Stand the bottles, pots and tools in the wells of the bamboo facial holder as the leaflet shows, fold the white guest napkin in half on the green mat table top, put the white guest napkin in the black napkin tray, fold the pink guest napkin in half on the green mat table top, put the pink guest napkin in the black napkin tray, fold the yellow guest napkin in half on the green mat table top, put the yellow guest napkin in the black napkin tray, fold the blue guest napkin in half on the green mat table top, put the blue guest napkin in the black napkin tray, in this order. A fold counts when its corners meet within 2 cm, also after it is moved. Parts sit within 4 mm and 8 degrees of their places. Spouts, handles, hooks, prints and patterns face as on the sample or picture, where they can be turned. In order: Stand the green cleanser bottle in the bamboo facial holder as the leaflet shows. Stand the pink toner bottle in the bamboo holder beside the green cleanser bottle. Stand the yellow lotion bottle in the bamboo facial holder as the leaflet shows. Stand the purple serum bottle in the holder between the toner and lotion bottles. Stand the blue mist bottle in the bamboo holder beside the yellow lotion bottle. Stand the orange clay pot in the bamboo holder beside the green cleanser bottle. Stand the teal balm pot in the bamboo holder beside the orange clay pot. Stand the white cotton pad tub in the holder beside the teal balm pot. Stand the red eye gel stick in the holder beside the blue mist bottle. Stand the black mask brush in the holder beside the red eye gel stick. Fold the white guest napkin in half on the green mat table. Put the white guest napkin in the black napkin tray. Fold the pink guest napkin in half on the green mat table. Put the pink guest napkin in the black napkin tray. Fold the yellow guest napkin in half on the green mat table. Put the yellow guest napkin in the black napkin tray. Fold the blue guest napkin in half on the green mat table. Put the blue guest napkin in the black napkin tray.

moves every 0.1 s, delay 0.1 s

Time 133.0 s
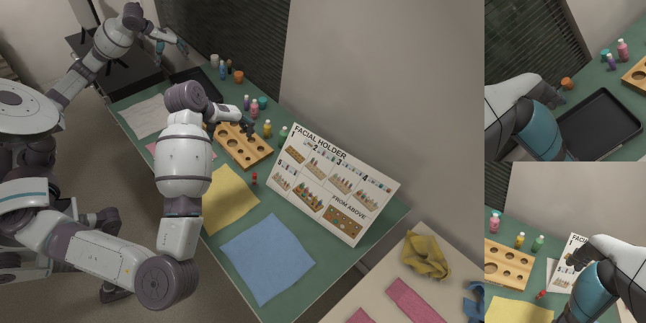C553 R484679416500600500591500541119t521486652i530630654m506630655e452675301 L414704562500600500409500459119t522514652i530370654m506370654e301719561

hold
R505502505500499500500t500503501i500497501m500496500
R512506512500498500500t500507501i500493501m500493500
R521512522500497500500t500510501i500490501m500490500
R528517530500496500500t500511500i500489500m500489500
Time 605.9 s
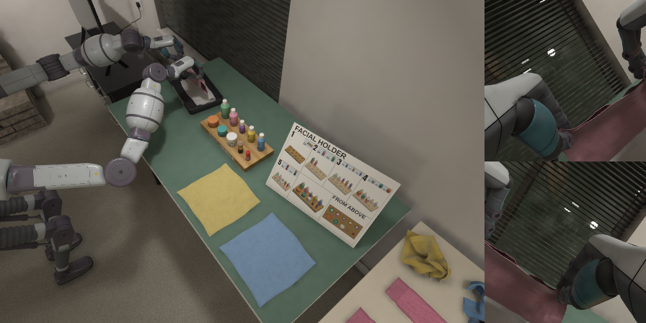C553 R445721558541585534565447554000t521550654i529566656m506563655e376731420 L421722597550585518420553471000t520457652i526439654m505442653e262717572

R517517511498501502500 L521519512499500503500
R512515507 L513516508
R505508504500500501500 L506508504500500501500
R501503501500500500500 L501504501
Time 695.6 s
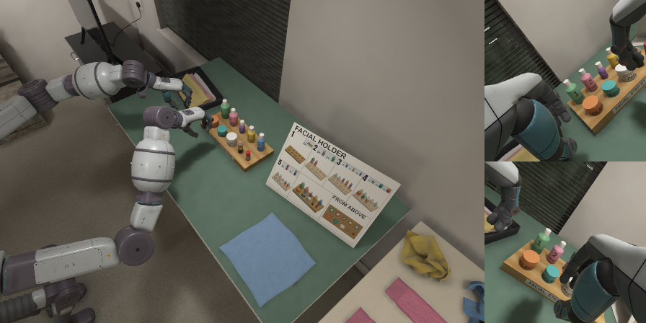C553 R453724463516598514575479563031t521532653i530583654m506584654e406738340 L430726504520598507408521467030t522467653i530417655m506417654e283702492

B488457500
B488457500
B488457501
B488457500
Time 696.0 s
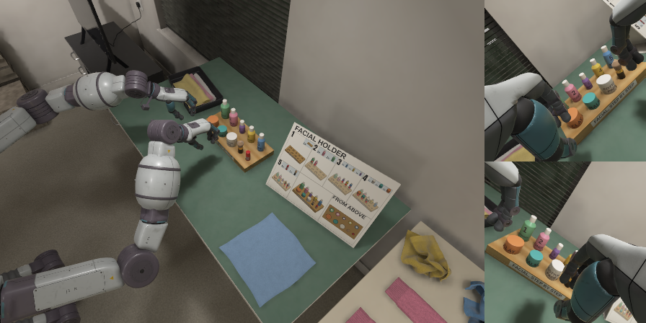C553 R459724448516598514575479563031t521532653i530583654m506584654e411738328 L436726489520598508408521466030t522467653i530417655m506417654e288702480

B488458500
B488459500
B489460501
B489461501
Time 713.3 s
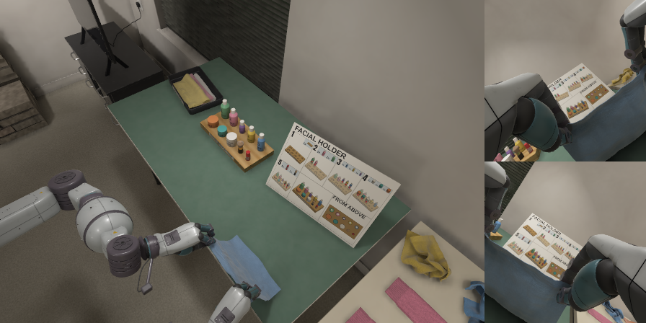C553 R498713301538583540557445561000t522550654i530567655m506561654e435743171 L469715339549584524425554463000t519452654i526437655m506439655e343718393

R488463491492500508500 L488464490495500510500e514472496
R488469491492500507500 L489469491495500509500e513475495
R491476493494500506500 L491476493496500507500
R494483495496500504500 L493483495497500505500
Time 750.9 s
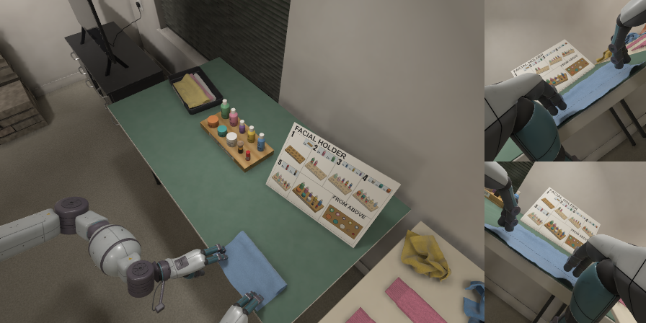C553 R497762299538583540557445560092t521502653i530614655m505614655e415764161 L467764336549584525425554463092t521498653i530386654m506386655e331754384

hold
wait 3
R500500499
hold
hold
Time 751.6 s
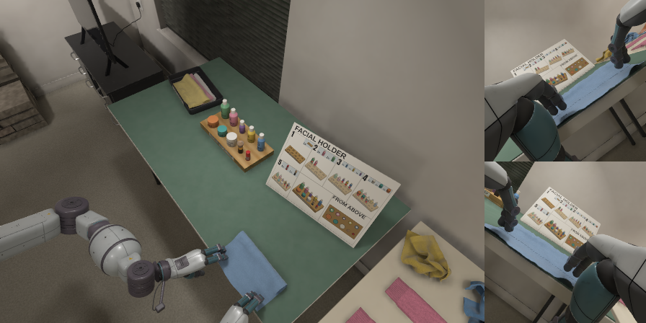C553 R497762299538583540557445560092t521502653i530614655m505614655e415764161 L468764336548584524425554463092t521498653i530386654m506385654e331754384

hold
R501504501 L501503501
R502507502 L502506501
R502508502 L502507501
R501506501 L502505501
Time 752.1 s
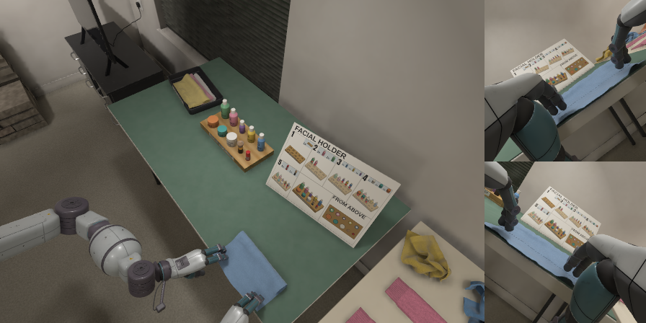C553 R498764299538584540558445561092t521502653i530614655m505614655e415764161 L468765336548584524425554463092t521498653i530386654m506385654e331755383

hold
R500501500
hold
hold
R500502500 L500503501
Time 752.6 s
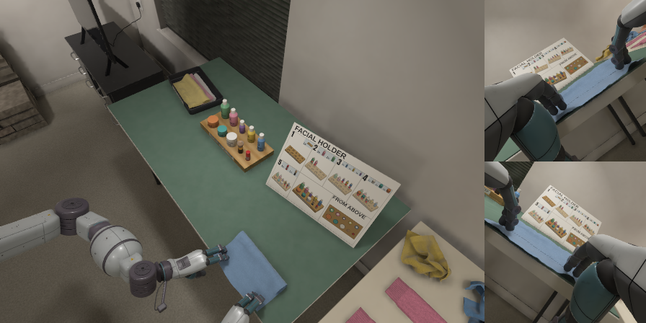C553 R498765299538583540557445560092t521502653i530614655m505614655e414765162 L468766337548584524425554463092t521498653i530386654m506385654e331755383

R500506500 L500507501
R500508500 L500509500
R500507500 L500508500
R500507501 L501508500m500501500
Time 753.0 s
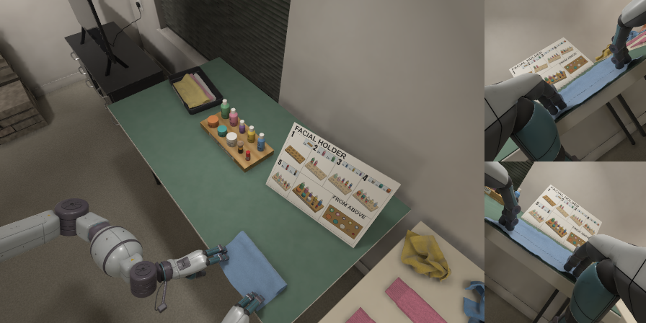C553 R498766299538583540557445560093t521502653i530615655m505615655e414766162 L468767337549584525425555463093t521498653i529385654m506384654e330756383

Rm501499500 Lm500503500
R501506501i500498500
R501507501m501498500 Li501503501
R500507500i500497500 L501507500m500504501
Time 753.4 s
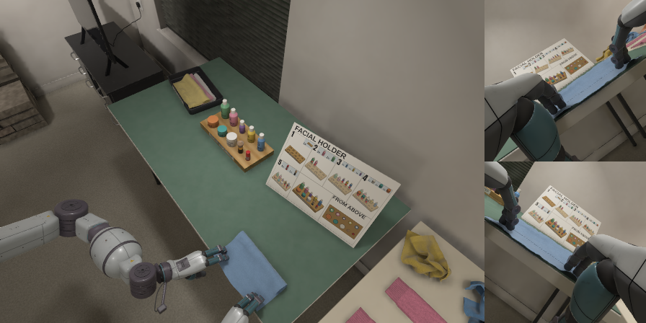C553 R498767299539583541557444560094t521502653i530616654m506616654e413767162 L468768337550583525426556463094t521498653i529384654m506383654e330757382

R498507499m501497500 L499507499m500505501
R496507498 L498507498i501504501
R494506496i500494501 L497507497m500507500
R492506495m501493501 L495507495i501506501
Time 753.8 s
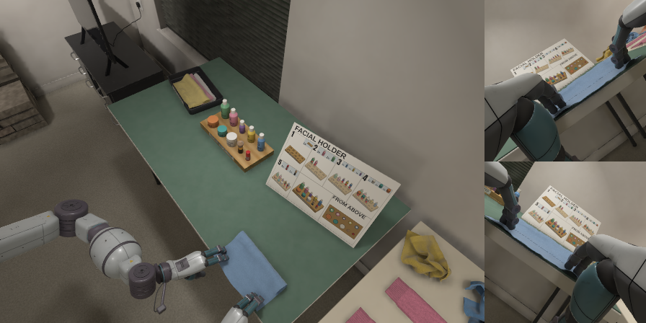C553 R497767299539582541557443560097t521502653i530618654m506619654e412767160 L468768336550583525426556463096t521498653i530382654m506382655e329757382

R492506494i500492501 L493506494i501507501m499509500
R492506494i500491501m500491501 L493506494i501509501m500511500
R492506494i501490501m500489500 L494506494i500509501m500512500
R493506495i501490501m500489500 L495506495i500510500m500513499
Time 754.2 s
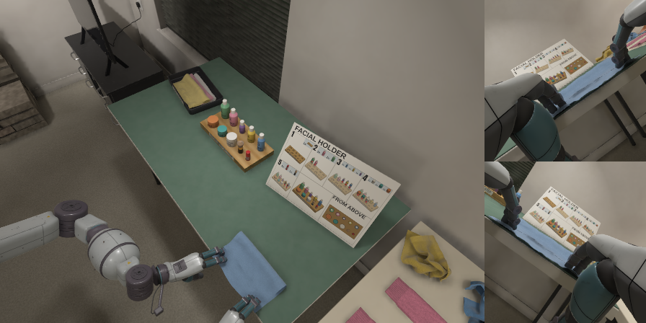C553 R494767297539582541557443560097t521502653i529618654m506619655e410767158 L466768335550583525426556463096t521498653i530382654m505381655e328758382

R495507496i501490502m500488500 L496507496
R496507497i500489502 L497507497i500510500m501514499
Rm500488500 Li500510501
Ri500488501m500487499 Lm501514499
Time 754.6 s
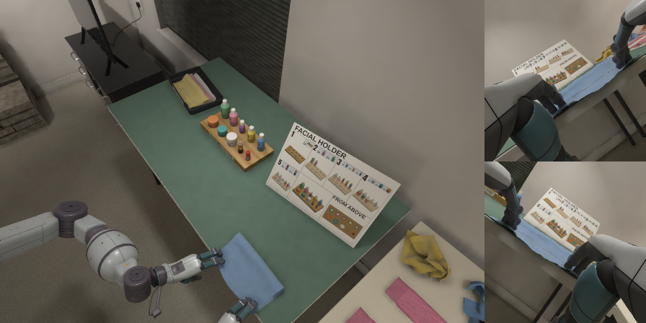C553 R492767295539582541557443560096t521502653i530617655m506617655e409767156 L464768334550583525426556463095t521498653i530384654m505382654e328759382

Ri500488501m500487499 Li500510501m501515499
Ri500487500
Rm500488499 Li499511501m501515500
R498508499m500488499 L499507497m500515500
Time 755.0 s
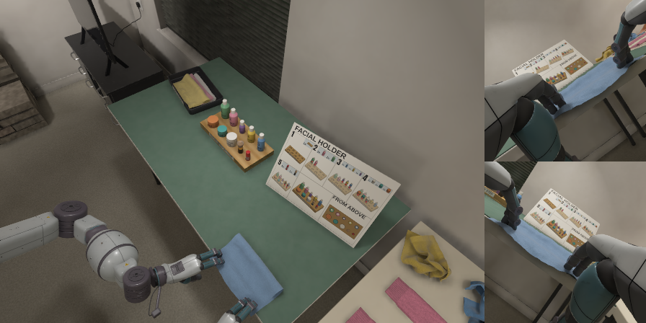C553 R492767295540582541557443560093t521502653i530615655m506615654e409767156 L464768334550583525426556463094t521498653i530385654m506383654e328759382

R497508498 L498506497m500516500
R497507497m501488500 L497507496i499510501
R497507497 L496507496m501515500
R498507498 Li500509501
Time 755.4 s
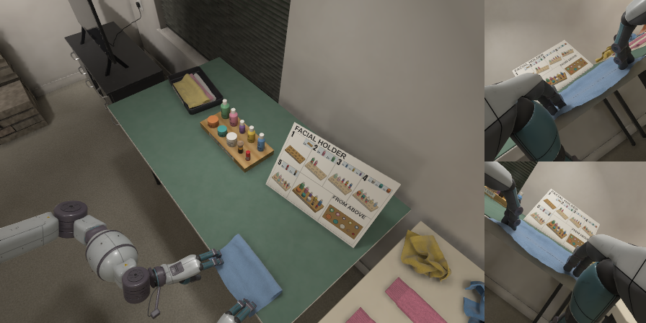C553 R491767294540582541556443560090t521502653i530610654m506614654e408767155 L463767333550583526426556463092t521498653i529387655m505385654e328759382

Ri500494501
Ri500501501 L499508498
Ri500508500 Li500507501
Ri500509500
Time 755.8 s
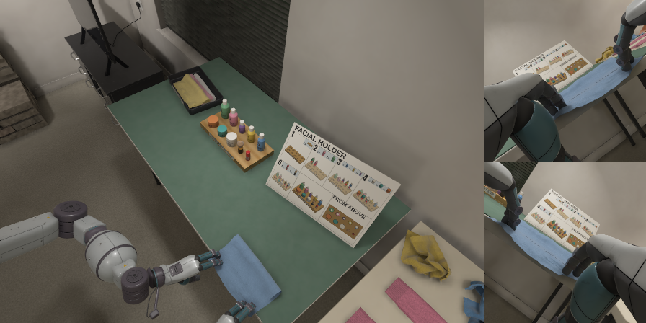C553 R491767294540582541556443560089t521502653i530607656m506615654e408767155 L463767333550583526426556463091t521498653i529387655m506386655e328759382

R500506500i500509499 L499507498i501507501
R500500500i500507499 L500501499m501514499
R500493500i500506499 L500494499i501506501
R500487500i500501500 L500488499i500505500
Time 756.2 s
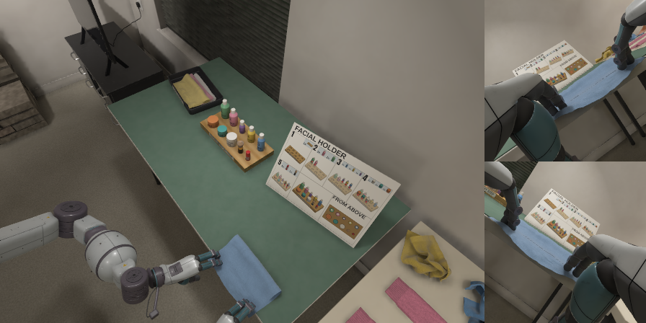C553 R491766294539583540557444560090t521502653i530616655m506607654e409766155 L463766333550583525426555463086t521498653i530392656m506392655e328759382

R501484500i500499500m500497500 L501485500i500499499m500507499e507491502
R506487504i500498500m500508501 L505488504i500494499m500495500e507490502
R511495508499499501500m499510501 L510495508499499501500i500493499m499488500e507493501
R515501512m499509500 L515502511m499488501e506495500
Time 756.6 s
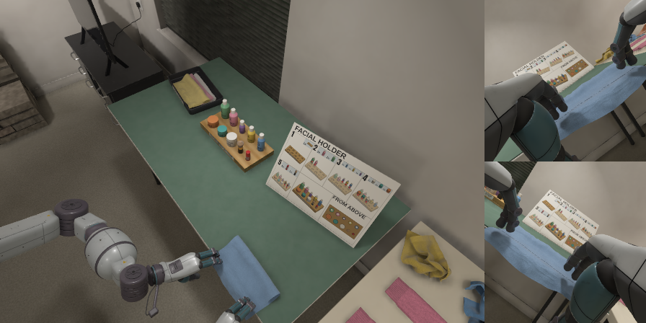C553 R492761295538583540557445560089t521502653i530615655m506608655e412763156 L464762333548584525425554463085t521498653i530389655m507396654e330756383

R517502513499500501500 L518503513499500501500
R517501512500500501500 L517502512
R515500510500500501500 L514501511499500501500
R511500508 L510501508
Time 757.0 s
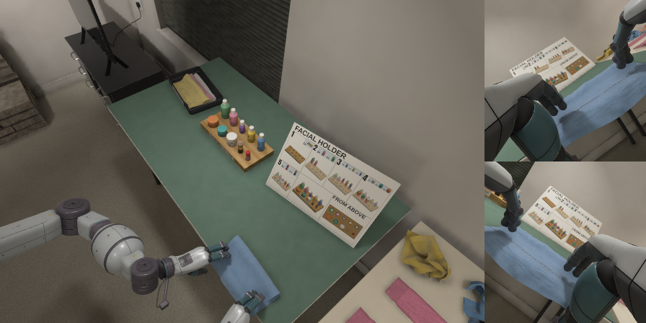C553 R500761300536585539558447562092t521502653i530614655m505614655e418763163 L471763339547585524424552461091t521498653i530386654m506386655e333754382

R507501506 L507501506
R504500503500500500500 L504501503
hold
hold
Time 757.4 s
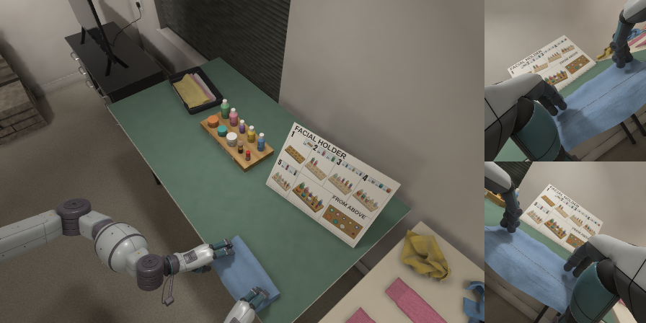C553 R502761302536585539558447562092t521502653i530614655m505614654e419763165 L474763340547585524424552461091t521498653i530386654m506386655e334754382

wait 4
L499501500
hold
hold
hold
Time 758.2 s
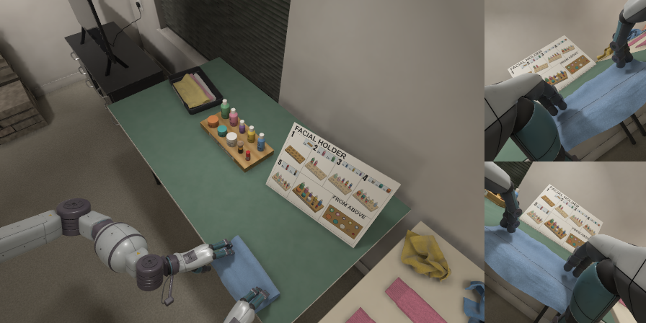C553 R502761302536585539558447562092t521502653i530614655m505614654e419763165 L473763340547585524424552461091t521498653i530386654m506386655e334754382

R500507500500500499500 L501506501501500499500
R500512499501500498500 L502510501501501498500e496503501
R500514499 L501512501
R501510500 L501508502
L500505500
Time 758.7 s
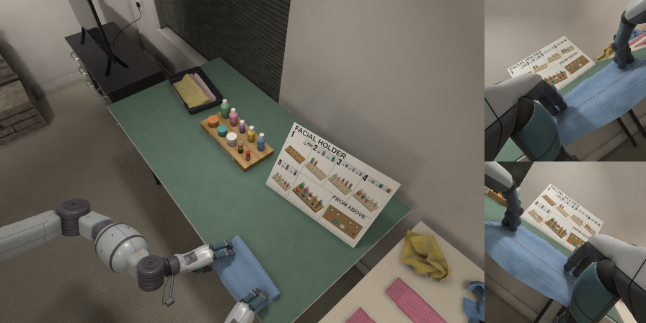C553 R502765302537584540557445561092t521502653i530614655m505614654e416765165 L474767341548584524425554462091t521498653i530386654m506386655e332755382

R500503499 L500503500
R499502498 L499503499
R497502498m501499500 L497502498
R496501497 L495502496i499500500
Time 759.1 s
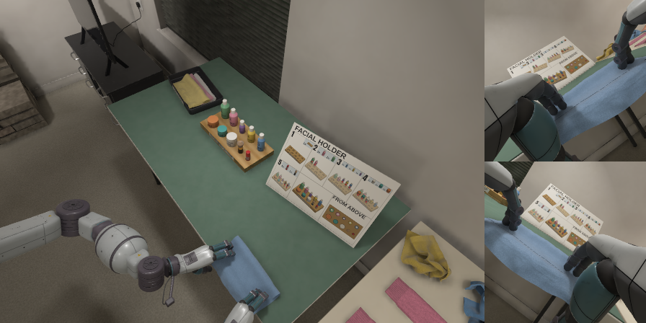C553 R501766301538584540557445561094t521502653i530615654m505616654e416766164 L474767340549584524425554463093t521498653i530385654m506384655e332756382

R494501496i500498500 L494502495
R493501495 L492502493i499501500
R492501494m500498500 L491501492i500502501m501503500
R492501493i499498501 L491501492m501504500e498501501
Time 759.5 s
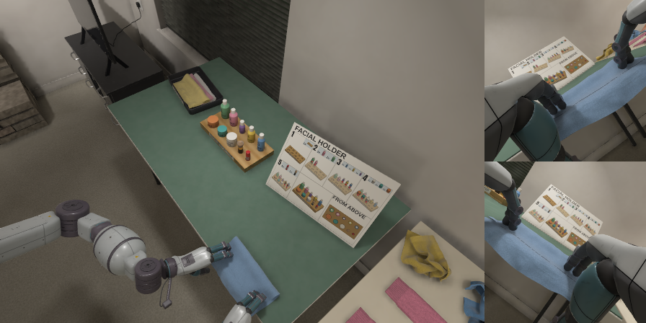C553 R499766300538583540557445561093t521502653i530615654m506615654e414765162 L471767338549584524425555463094t521498653i529384654m505384655e330757382

R491501494m500497500 L491502492e498500501
R491501494 L491502492i500503500
R492501494i500497500 L491502493m500504499
R493501495 L491502493
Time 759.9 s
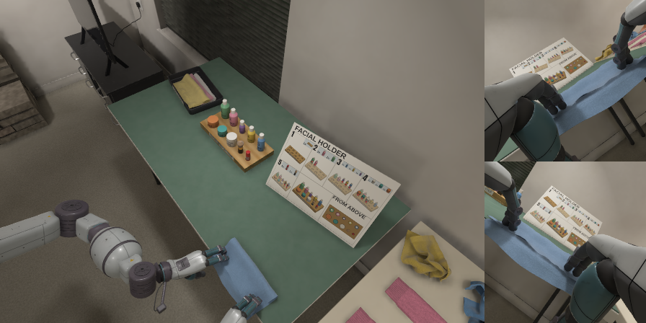C553 R495766297538583540557445561093t521502653i529615655m506615654e412765158 L467767335549584524425555462093t521498653i529385655m506385655e329758382

R494501495 L492502494i501503500
R495501496m499498500 L494502496
R497501497 L496502497
R498502498 Lm499503501
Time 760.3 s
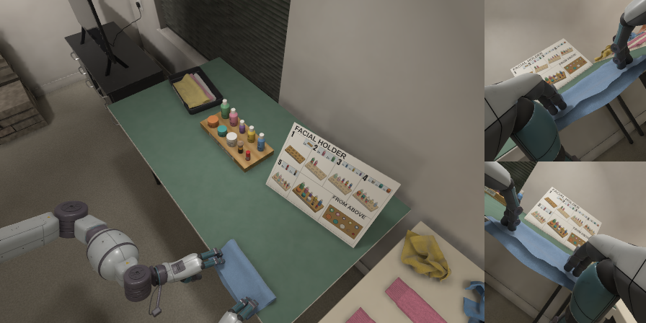C553 R493766295538583540557445561092t521502653i529614655m506614654e410765156 L464767334549584524425555462092t521498653i530386654m506386654e328759382

L499502498
Ri501498500
Rm500498501
Li500503501
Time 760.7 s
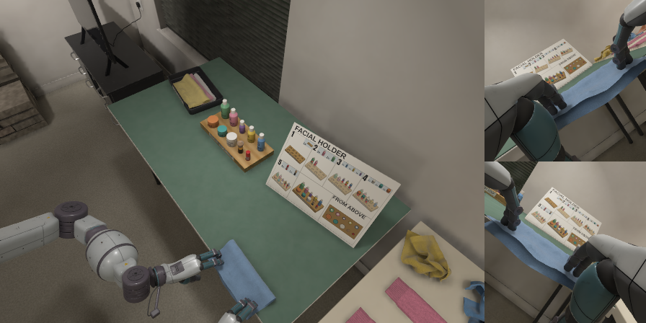C553 R492766295538583540557445561092t521502653i530614655m505614654e410765156 L464767333549584524425555462092t521498653i530386654m505385654e328759382

hold
Rm501498500 Li499503501
R500499500t500502500i500496500m501497500 L500499500t500496500i500504500
R500491500t500505500i500493500m500494500 L500492500500500501500t500492500i500507500m501506500e504494502
R501486501501500500500t500509500i500490500m500491500 L501487501501500500500t500489500i500509500m501509500e505492503
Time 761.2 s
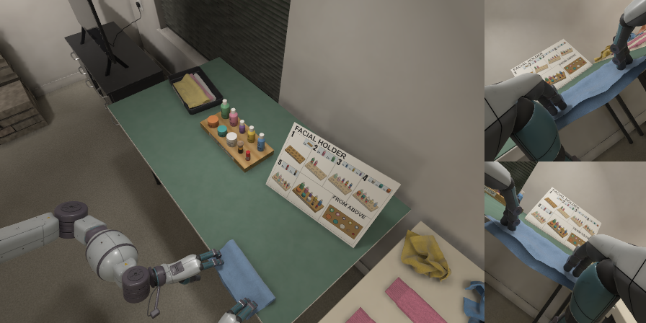C553 R492766295538584540557445561090t521502653i530611654m506613655e411764156 L464767333549584524425554463089t521496653i530388655m505387655e329759382

R503490502503500498500t500511500i500490500m500490500 L503490503502500497500t500488500i500510500m500510500e502496502
R505498504505500495500t500511500i500494500m500489499 L504498504503500494500t500495500i500510500m500510500e497503500
R508502505507500493500t500508500i500495500m500495500 L506503506504500492500t500496500i500504500m500505500e493507499
R509502506509500492500t500503500m500496500 L508504507505500490500t500497500i500503500m500504500e492508498
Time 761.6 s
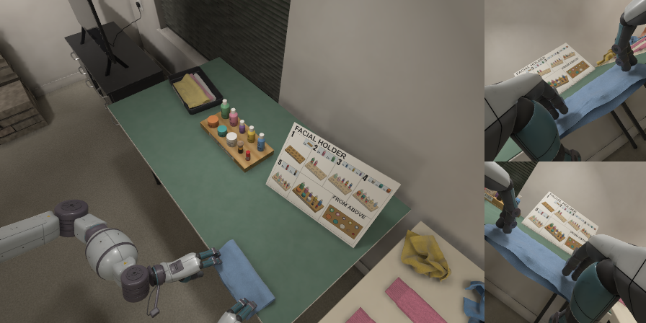C553 R493762295540581543555441559069t522513653i530601654m506602655e410766156 L465763334552581526427558464067t521485653i530399655m506398655e329758382

R509503507510500491500t500502500 L508504507506499488500t500495500i500503499e492509497
R509504507510500491500t500502500i500497500m500497500 L508504507507500488500t500501500i500501500m500501500
R510503506510500491500t500499500i500499500m500499500 L508504508506500488500t500501500i500501500
R509503506509500491500t500501500 L508504508506500489500t500501500i500499500
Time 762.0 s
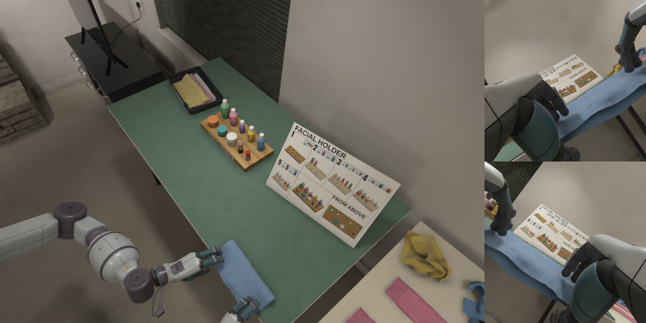C553 R498763298549570553548428551061t522517653i530598654m506598655e403775161 L468764337563570532437571469060t521482653i530402654m506401655e326761381

R508504506509501492500 L507504506506500490500t500499500
R507503505508501493500 L507503504505500491500
R506502504506500495500 L505503504503500493500m500501500
R504501502504500496500 L503501503502500495500e499501499
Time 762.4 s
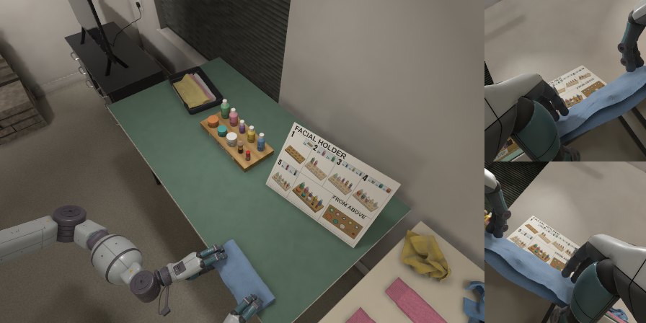C553 R501764301556557560539418541060t522518653i530598654m506598655e396784168 L472765340572558537448581474061t521483653i530402654m506401655e324765379

R502500501
L501500501501500499500
hold
hold
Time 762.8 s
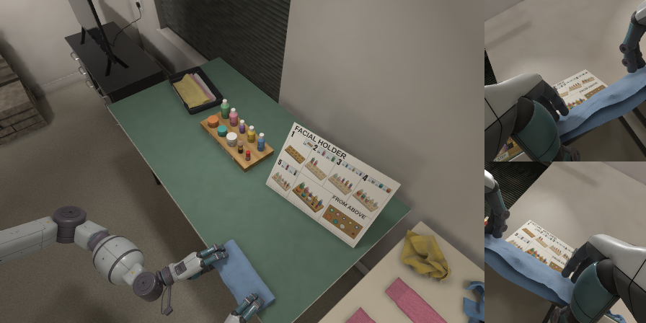C553 R502764301558553562536415538060t522518653i530598654m506598655e395786170 L473765341575554538452584476061t521483653i530402654m506402655e323765379

R500499499t500502500i500497500m500497500 L499499499500500499500t500497500i500503500m500503500
R499499498t500505500i500495500m500495500 L498498498t500495500i500505500m500505500
R498498498m500495500 L498498498m500505500
R498499498t500504500i500495500m500495500 L498497498t500496500i500505500m500505500
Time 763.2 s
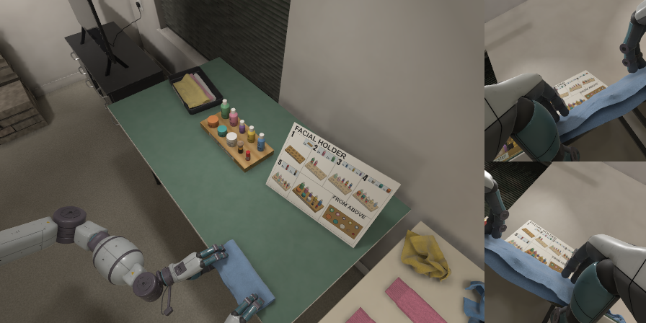C553 R502763301558553562536415538054t522521653i530594654m506594655e394786169 L473765340576553538452585476054t522480653i530405654m506406655e323766379

R498499499t500504500i500495500m500495500 L498498499t500496500i500505500m500505500
R498499499t500504500i500495500m500494500 L498498499m500505500
R498498499t500504500i500495500m500494500 Lt500496500i500504500m500505500
R499498499t500505500i500495500m500494500 L499498499t500496500i500504500m500505500
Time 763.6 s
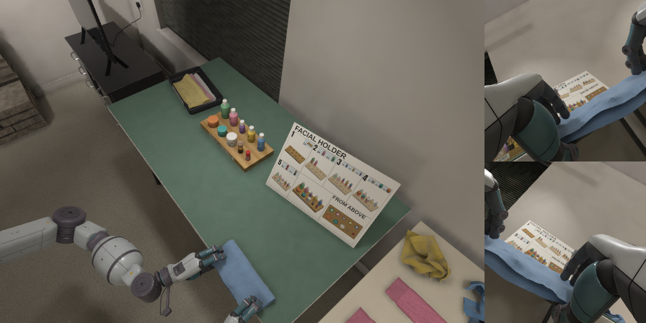C553 R502763300558553562536415538044t522525654i530589654m506589655e394786169 L472764340575553538452585476045t522476653i530410654m506411655e323766379

R499498499t499505500i500495500m500494500 L499498499t500496500i500504500m500505500
R499498500t499505500i500495500m500494500 L499498499t500496500i500504500m500505500
R499498499t500505500i500495500m500494500 L499498499t500496500i500504500m500505500
R499498499t500505500i500495500m500494500 L499498499t500496500i500504500m500505500
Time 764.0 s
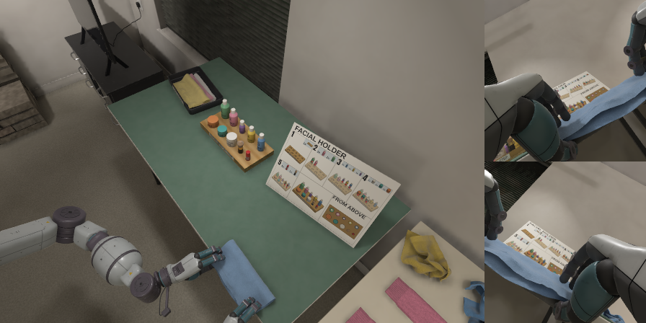C553 R501762300558553562536415538031t521531654i530582655m506581655e394785168 L471763339575553538452585476034t522471653i530415654m506418655e323766379

R499499499t500506500i500495500m500494500 L499499499t499496500i500504500m500505500
R499499500t500505500i500495500m500494500 L499499499t499496500i500504500m500505500
R499499499t500506500i500495500m500494500 L499499499t500496500i500505500m500505500
R499499499t500506500i500495500m500494500 L499499499t500496500i500505500m500505500
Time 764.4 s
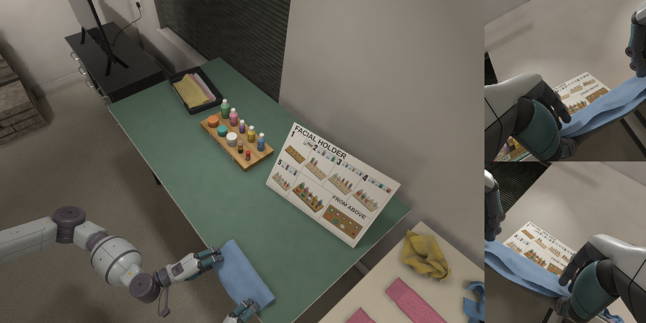C553 R501761300558553562536415538019t521536654i530577655m506574655e394785168 L471763339575553538452585476026t521467653i530419654m506423655e323766379

R498499499t500506500i500495500m500494500 L499499499t500496500i500505500m500505500
Rt500506500i500495500m500494500 L498499499t500495500i500505500m500505500
R499499499t500506500i500495500m500494500 Lt500495500i500505500m500505500
R499499499t500506500i500495500m500494500 L499499500t500495500i500505500m500506500
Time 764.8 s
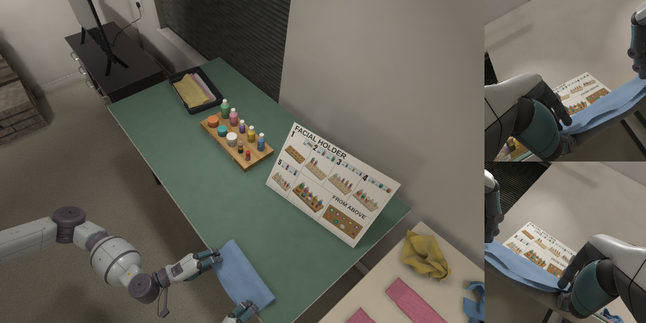C553 R500761299558553562536415538006t522543654i530571655m506567655e394785168 L470762338576553538452585476015t521462653i530425655m506429655e323766379

R499499499t500506500i500494500m500494499 L499499499t500495500i500505500m500506500
R499499499t500508499i500494500m500497498 L499499499t500495500i500505500m500506499
R499499499t500505499i500493499 L499499499t500495500i500505500m500507499
R499499499t500511497i499494498m500493497 L499499499t500495500i500506500
